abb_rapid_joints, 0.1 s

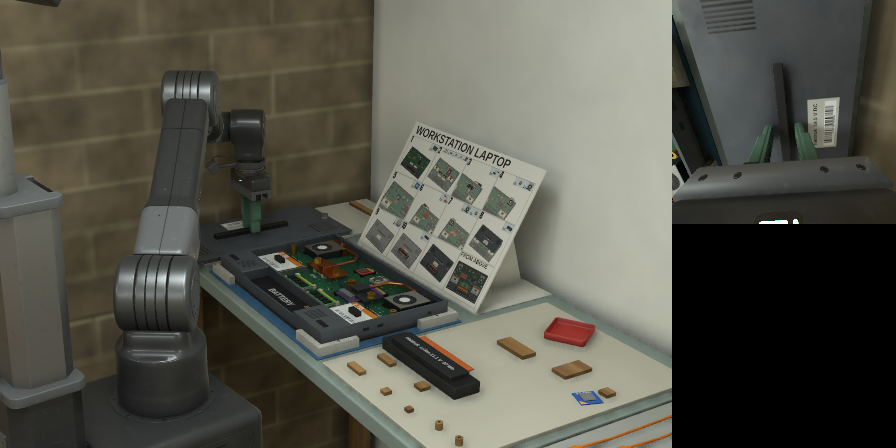R joints -51 66 39 0 75 58, 561 508 35, 0 0 -100, 12 99 0, 30. Torso joints 480. Base. Camera -621 -1328 827, 58 74 -34, 79 -61 1
MoveAbsJ [-50.6,65.8,38.8,-0.1,75.3,57.5], vmax, fine, tool0;
g_MoveTo 30.3;
Set_torso [479.8];
Set_base [0.0,0.0,0.0];

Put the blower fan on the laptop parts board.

MoveAbsJ [-49.7,63.0,39.8,0.0,77.2,56.6], vmax, fine, tool0;
g_MoveTo 65.3;
Set_base [0.1,0.1,0.0];
